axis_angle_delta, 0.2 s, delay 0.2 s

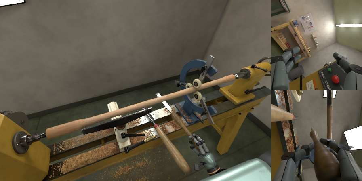R 311 -391 1005, 98 14 15, -15 -1 99, 12, tips 0 -13 142, 12 15 146, -12 17 146. L 66 592 1053, 13 96 26, 38 -29 88, 90, tips 0 54 146, 12 -53 146, -12 -52 147. Base. Head -17 46. Camera 127 -24 1659, 67 -20 -72, -29 -96 0

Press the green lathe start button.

right position: -0.1 0.0 0.2; rotation: 0.14 -0.99 0.00 1.0; gripper: 0.0; thumb: 0.0 1.6 -0.6; index: 0.0 -1.9 -0.9; middle: 0.0 -2.2 -1.0
left position: 0.0 0.0 0.0; rotation: -0.56 0.83 -0.04 0.1; gripper: 9.0; thumb: 0.0 0.1 0.0; index: 0.0 0.1 0.0; middle: 0.0 0.0 0.0
base: 0.0 0.0 0.0
